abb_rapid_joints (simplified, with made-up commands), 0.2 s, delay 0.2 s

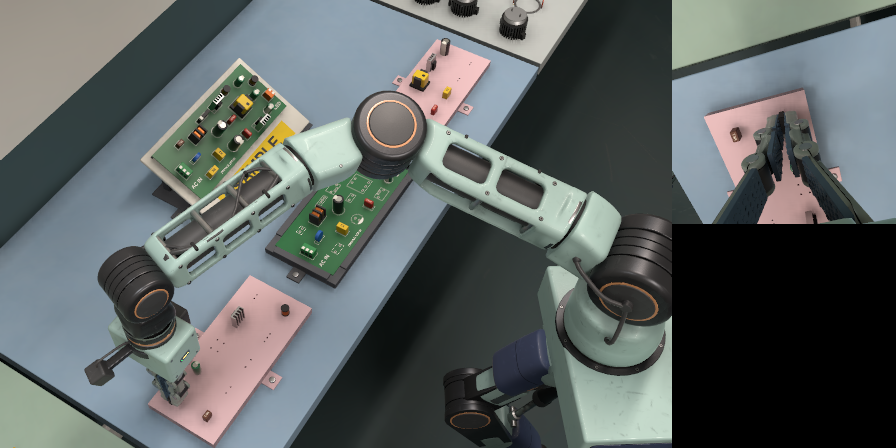R joints -150 -72 -105 71 -68 82 -19, 643 43 43, 0 0 -100, 83 -55 0, 5. Torso joints 330. Base. Camera 432 569 1158, -2 -59 -81, -100 4 0
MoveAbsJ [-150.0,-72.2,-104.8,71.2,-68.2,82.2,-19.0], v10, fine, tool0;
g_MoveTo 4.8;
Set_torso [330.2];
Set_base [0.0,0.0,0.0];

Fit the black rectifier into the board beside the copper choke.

MoveAbsJ [-147.9,-68.5,-103.3,71.9,-65.4,84.5,-14.3], v150, fine, tool0;
g_MoveTo 0.0;
